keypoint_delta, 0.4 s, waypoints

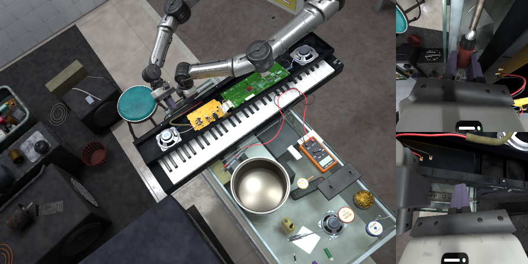R -349 1429 775, 45 56 -69, -68 -29 -68, 0. L -280 1457 825, -6 99 -15, 58 -9 -81, 22. Base. Camera 1476, -15 90 40, 99 16 0

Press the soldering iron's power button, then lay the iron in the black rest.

R499498501500501500500501500 L500500500487502518512498483 B500500500
